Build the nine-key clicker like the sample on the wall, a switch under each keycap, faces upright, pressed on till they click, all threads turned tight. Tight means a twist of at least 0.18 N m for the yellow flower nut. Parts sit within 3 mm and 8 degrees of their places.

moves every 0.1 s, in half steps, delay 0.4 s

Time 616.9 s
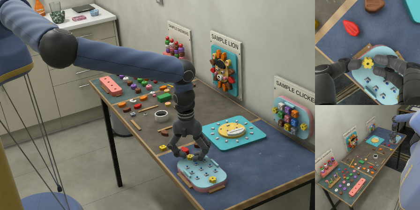C527 R505725579500600499598500478025t500475658i515523660m485523660e412591548

R497496500500404500500e517486511
R498496499500404500500
R500496497501406498500e512492507
R498496499500406500500
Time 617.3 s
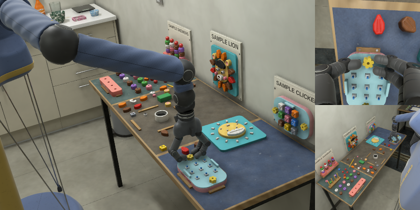C527 R505725579500600500587500549025t500475658i515523660m485523660e413587548

R497496500500406500500
R499496502500404500500e514490511
R499496502500406500500
R499496502500406500500
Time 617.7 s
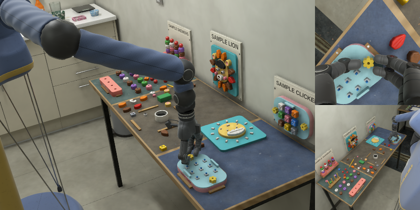C527 R505725578500600500533500595025t500475658i515523660m485523660e414585549

R499498502501404498500t500500501e518494509
R499498502501406498500
R499496502500406500500
R496496502500406500500e514494511
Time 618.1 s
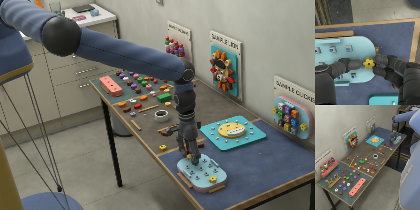C527 R506724578500600500462500593025t500476658i515523660m485523660e415582550

R496496502500406500500
R497496500500406500500
R499496502500406500500e514500511
R497496503501406498500
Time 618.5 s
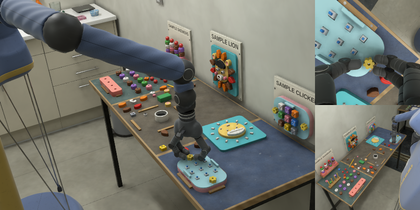C527 R506725579500600500410500543025t500476659i515523660m485523660e417580551

R496496502501406498500
R494496501500404500500
R495496503500406500500e514500509
R496496502500410500500
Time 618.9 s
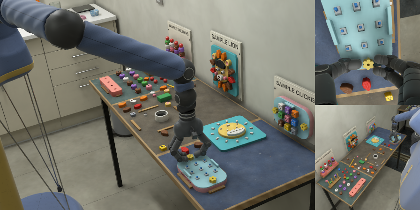C527 R506725579499600500404499473025t500476659i515523660m485523660e418578551

R497496500500442500500
R497498500500478500500
hold
hold
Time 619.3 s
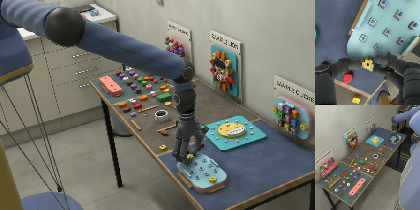C527 R506725579499600500446500416025t500476659i515523660m485523660e419577552

Rt500503500i500497500m500497500
Rt500505500i500495500m500495500
Ri500495500
Rt500500499i500495500m500495500
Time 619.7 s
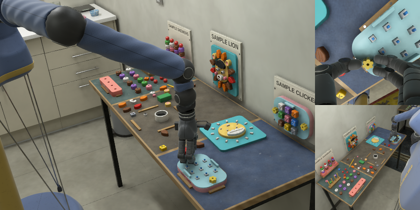C527 R506725579499600500470500405025t500476659i515523660m485523660e419576552

Rt500498500i500495500m500500501
Ri500495500m500501500
Ri500495500
Rt500501500i500499500m500499500
R496496502t500504499i500499499m500497499
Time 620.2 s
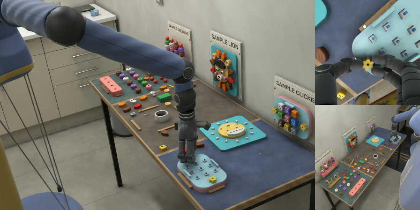C527 R506725579499600500470500405017t500479659i515517660m485519660e419576552

Rt500505497i500498498m500496498
R497496500500504500500i500497498m500496498
R497496500500536500500t500504498i500496498
R497496500500574500500t500505498i500495497m500495498
R498496499500592500500
R498496499498596499500t500506498i500494497m500494498
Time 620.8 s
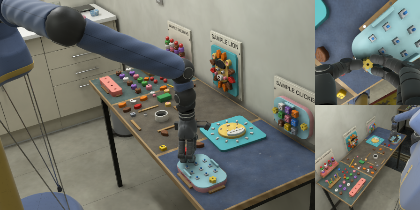C527 R506725579499600500470500405014t500480658i515514660m485518660e419576552

R498496499498596499500t500507497
R498496499500596500500m500493497
R498496499501596498500t500508497i500492496m500491497e498524499
R498496499498594499500
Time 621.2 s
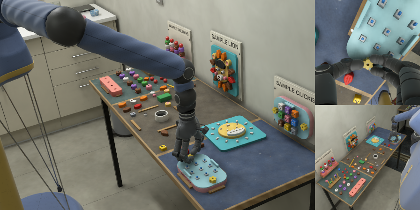C527 R506725579499600500424500435013t500480658i515514660m485518660e419576552

R498496499500604500500i500491496
R498498499500600500500
R498498499498596499500e502514504
R498498499498596499500
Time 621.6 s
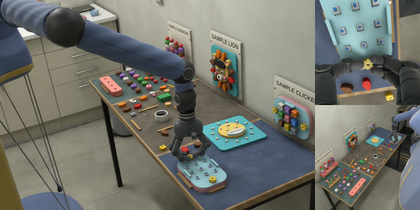C527 R506724579500600500400500498012t500481658i515514660m485518660e417579551

R498498499500596500500e500516503
R498498499500594500500
R498498499500594500500
R497498500500596500500
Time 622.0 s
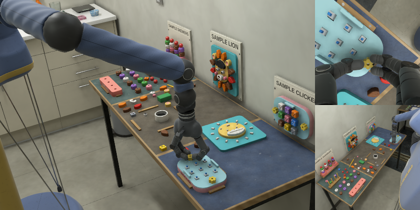C527 R506724579500600500427500568012t500481658i515514661m485518661e416581550

R497498500498596499500e505512504
R497498497498594499500
R497498497500594500500e505514504
R496498499500596500500t500508496m500490495
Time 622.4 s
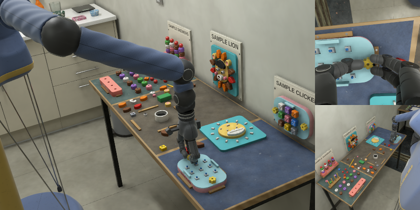C527 R505724579500600500481500598012t500481658i515514661m485518661e415583549

R496498499500596500500e505512504
R496498499500596500500e505516504
R496498499500596500500
R496498499500596500500e506512505
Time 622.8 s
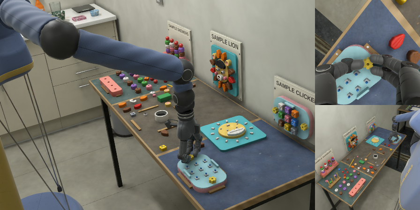C527 R505724579500600500559500581012t500481658i515514661m485518661e413586548

R496498499499594502500e509516508
R497498500500594500500
R499498502500596500500
R497498500500594500500e508516506
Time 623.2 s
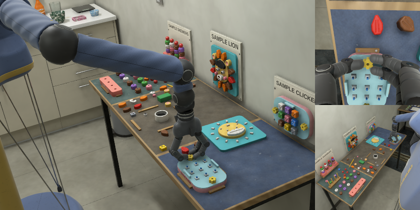C527 R505724579501600500596499529012t500481658i515514661m485518661e412588548

R497498503500584500500
R496498502500550500500
R496498502500518500500
hold
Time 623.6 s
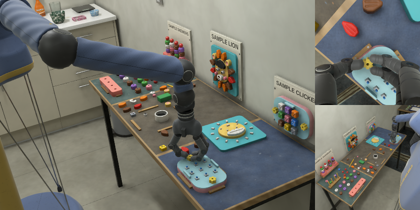C527 R505725579500600500591500458012t500481658i515513661m485517661e411591548

hold
Rt500506498i500493497m500493497
Rt500502499i500498499m500498499
Rt500499500i500501500m500501500
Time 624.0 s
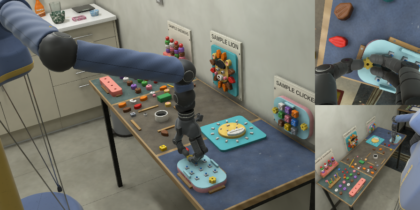C527 R505725579500600499566500425012t500481658i515513661m485517661e411594547

Rt500498500i500502500m500502500
Rt500496500i500504500m500504500
R497498500t500495500i500506500m500505500
Rt500495500i500510500m500506500
Rt500499500i500507500m500505500
Ri500503499m500504500
hold
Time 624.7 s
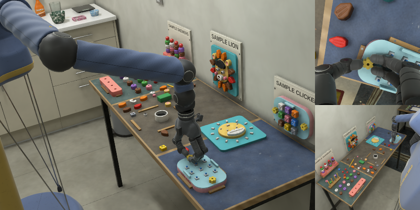C527 R505725579500600500567500425018t500477659i515516661m485520661e411594547

R497498500500490500500
R497498500500454500500e512494507
R496498499502420501500
R496498499502408501500
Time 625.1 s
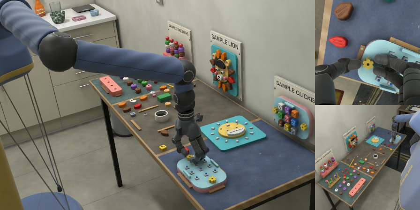C527 R505725579500600499567500425026t500475659i515523660m485524660e411594547

R496496499500406500500m500498500e512486507
R497494500501404498500
R497496497500404500500
R497496497500404500500m500499500e520482511
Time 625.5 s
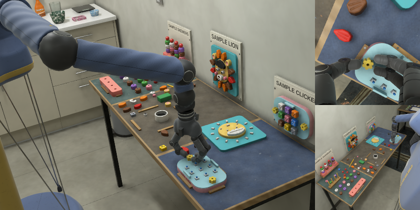C527 R505725579499600500591500459026t500475659i515523660m485526660e412591548

R500496500500406500500m500499500
R498496499500406500500e514490509
R497496500500404500500
R497496497500404500500
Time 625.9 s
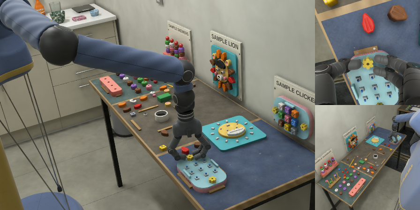C527 R505725579500600499595500531025t500475659i515523660m485524660e413588548

R498496499500406500500e517488511
R499496502500406500500
R500496503501404498500e514494509
R499498502500404500500
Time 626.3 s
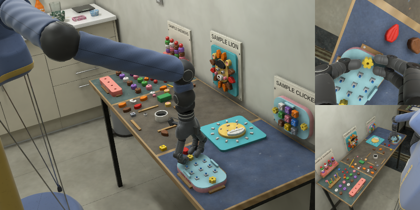C527 R505725578500600500558500581025t500475659i515523660m485523660e414586548

R500496500500404500500
R499496502500406500500e514492511
R499500502500404500500
R500498503502406501500
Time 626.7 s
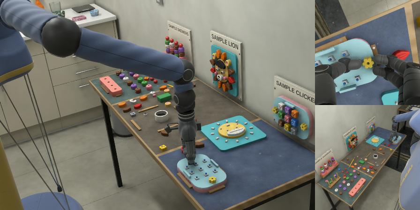C527 R506725578500600500489500599025t500475659i515523660m485523660e415583549

R499496502500404500500e514494511
R497496500501406498500
R496496502500404500500
R496496502500404500500e514498511
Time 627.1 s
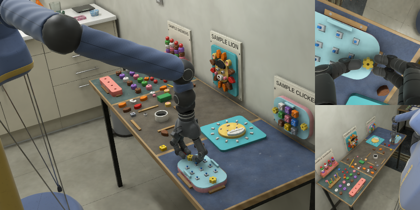C527 R506725579500600500425500567025t500476658i515523660m485523660e416581550

R497496503500406500500
R497496500500406500500
R496496502500404500500
R496496502501404498500e509500505
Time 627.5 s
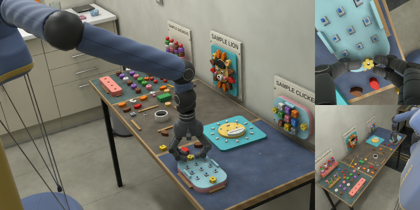C527 R506725579500600500400500500025t500476659i515523660m485523660e418578551

R494496501501404498500
R496496502500420500500
R496498502500458500500
R496498502500488500500
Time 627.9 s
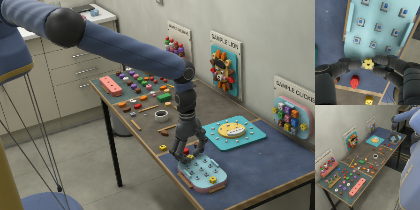C527 R506725579500600500426500433025t500476659i515523660m485523660e419577552

R497496500
hold
hold
Rt500502500i500498500m500498500
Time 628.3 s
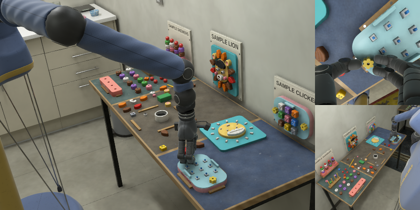C527 R506725579500600500472500404025t500476659i515523660m485523660e419576552

Rt500505500i500495500m500495500
hold
Rt500504500i500495500m500495500
Rt500498500i500495500m500495500
R497496500i500501500m500495500
Ri500501500m500495500
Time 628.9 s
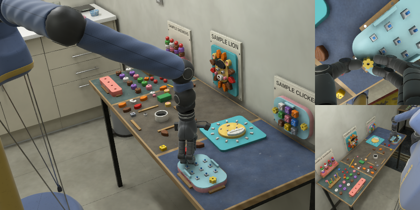C527 R506725579500600500472500404019t500479659i515520660m485520660e419576552

Rm500495500
Rm500494500
Rm500494499
Rm500493499
Rt500503499i500499499m500497498
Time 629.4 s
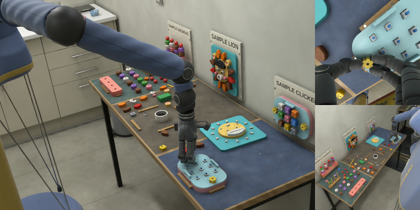C527 R506725579500600500472500404017t500478659i515519660m485515661e419576552

Rt500507497i500496498m500495496
Rt500510496i500493497m500493495
R499496502500502500500t500510496m500491495
R500496500500534500500i500493498m500490495
R500496500500574500500e508514506
R500496500500592500500i500493497
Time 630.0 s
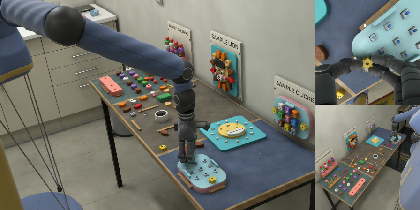C527 R505725579500600500472500404013t500479658i515517659m485513661e419576552

R501496498501598498500
R501496498500600500500t500509496m500488494e506514505
R500496497500598500500
R500496497500598500500
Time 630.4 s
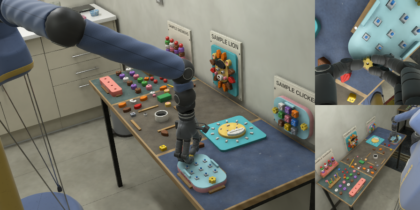C527 R506725579499600500440500420012t500480658i515517660m485513662e419577552

R500498497498600499500
R498498496498598499500e502510504
R498496496500598500500
R497498495500598500500e503514503
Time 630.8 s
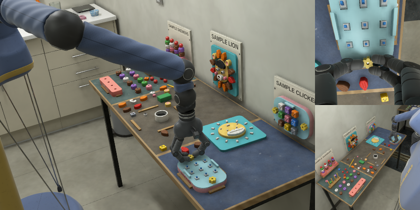C527 R506725579500600501400500491012t500480659i515517660m485513662e418579551

R495498496498600499500
R495496496498598499500
R495496496500598500500e503514503
R497496497500598500500
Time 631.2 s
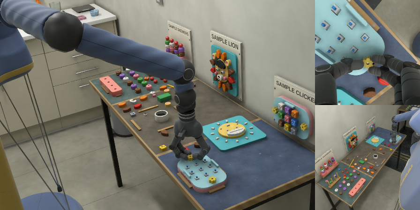C527 R506725579500600501415499553012t500480659i515517660m485513662e417580551

R494498498500598500500t500508496m500489494
R494498498500598500500t500509495i500492496e505510504
R496498499500598500500
R494496501500592500500e505512504
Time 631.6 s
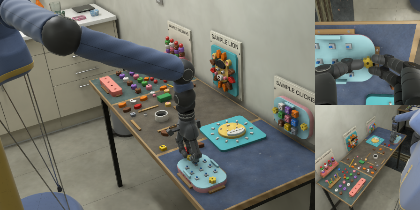C527 R506725579500600500482500598012t500480659i515517660m485513662e415583549

R494496501500582500500
R496496502500576500500e506512505
R496496502500574500500t500508496m500490494
R496496502500574500500t500506497i500494497m500491495
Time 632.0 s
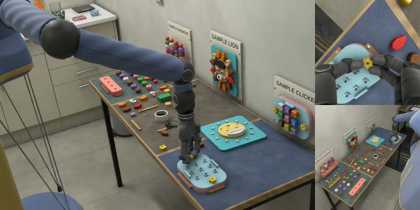C527 R505725578501600500553500585012t500480659i515517660m485513662e414585548

R496496502500572500500t500507497
R496496502500572500500t500508496m500490494
R496496502500574500500i500493497m500489494
R497498500500574500500t500509495i500493496
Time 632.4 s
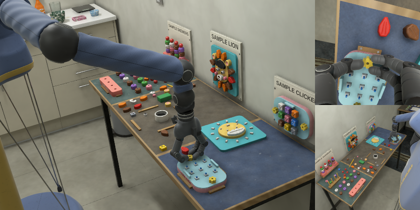C527 R505725579501600500590500543012t500480659i515517660m485513662e413587548

R497498500500574500500m500487493
R496498499500560500500
R496498499502532501500
hold
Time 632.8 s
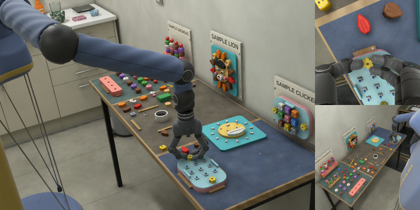C527 R505725579500600500599500489013t500480659i515516660m485516662e413588548

R496500499500502500500t500509496i500496498m500483491
hold
hold
Rt500505498i500498499m500491495
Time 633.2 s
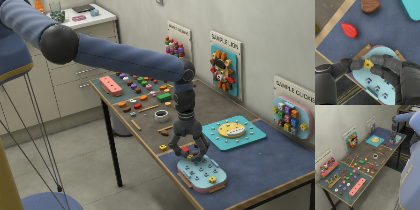C527 R505724579500600500593500463013t500480658i515514659m485517663e413588548

Rt500501500i500499500m500499500
Rt500499500i500501500m500501500
Rt500497500i500503500m500503500
Rt500496500i500505500m500504500
Rt500494501i500508501m500508499
Rt500495500i500508501m500505498
Rt500499500i500505501m500502498
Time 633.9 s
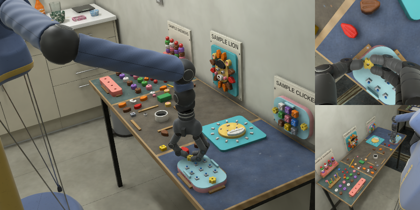C527 R505724579500600500593500462015t500479658i515515659m485518663e413588548

Rt500502500i500502501m500499498
hold
R497490500m500499499
R497480500
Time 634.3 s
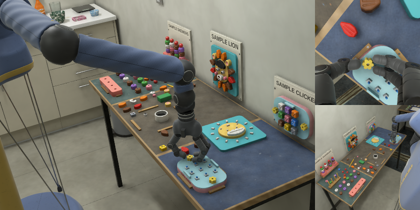C527 R505725579500600500593500462028t500473658i515522659m485525662e413588548

R497470500
R497462500
R493458505500496500500
R483456515500486500500e492502494
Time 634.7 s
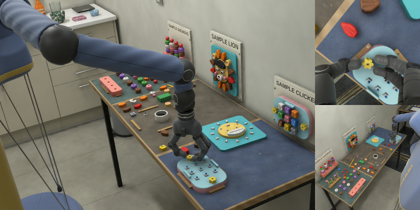C527 R505724579500600500593500463026t500475659i515524660m485524660e412588548

R467466535500470500500e486504491
R448482558500448500500e486500491
R435494574499434502500e489492494
R430498580499430502500e497496497
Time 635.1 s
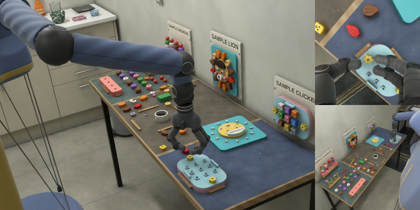C527 R504716580500600500594500465025t500475659i515524660m485523660e410588546

R433496580502430501500
R436498572502434501500
R446500560502444501500
R462510541502462501500e511498506
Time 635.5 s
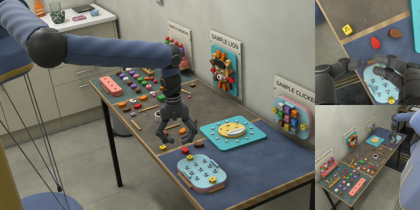C527 R493713593501600499600499506025t500475659i515524660m485523660e405588543

R478510524502480501500e511502506
R490504510e505506504
R496498502502498501500e505502504
Re503500503
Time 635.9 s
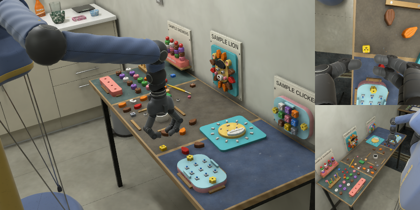C527 R480714608501600499586500551025t500475659i515524660m485523660e404586543

hold
hold
R497518500e514490509
R497540500
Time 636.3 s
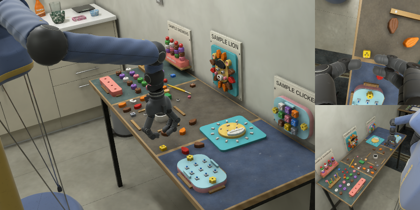C527 R479715609500600500584500555025t500475659i515524660m485523660e405587543

R499546502
R497544500
R497530500
R496518499
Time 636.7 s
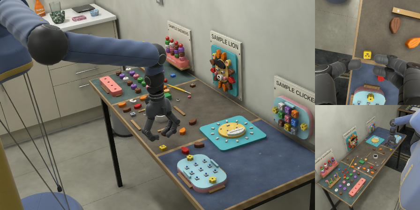C527 R479720609500600500584500555025t500475659i515524660m485523660e407585544

R496510499
R497506500
hold
hold
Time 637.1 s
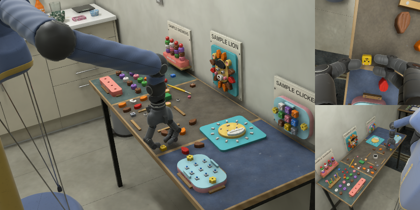C527 R479728609500600500584500554025t500475659i515524660m485523660e411584547

hold
Rt500505500i500495500m500495500
hold
Ri500495500m500495500
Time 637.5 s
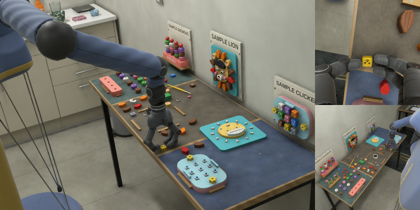C527 R479729609500600500584500554025t500475659i515524660m485523660e411584547

Rt500503500i500495500m500495500
Rt500500499i500498499m500498499
Rt500504497i500496497m500496497
Rt500507495i500494496m500494496
Rt500508495
R497492500t500510495i500492497m500492497
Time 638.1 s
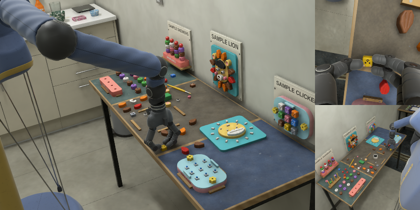C527 R479729609500600500584500555017t500479659i515519661m485519661e411584547

R497484500
R497472500
R497458500
R501446493500494500500
